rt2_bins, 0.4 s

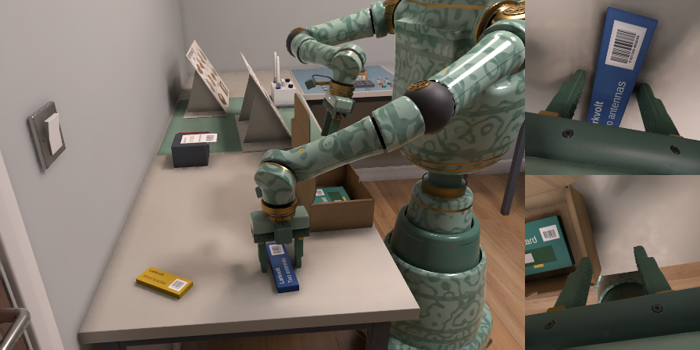R 355 -61 936, 24 -3 -97, -12 -99 0, 50. L 596 308 812, -1 0 -100, -100 7 1, 62. Base. Camera 781 1018 1370, -19 -88 -43, -97 23 -4

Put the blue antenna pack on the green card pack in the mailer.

0 128 128 128 128 128 128 139 128 128 129 128 128 128 125 128 128 128
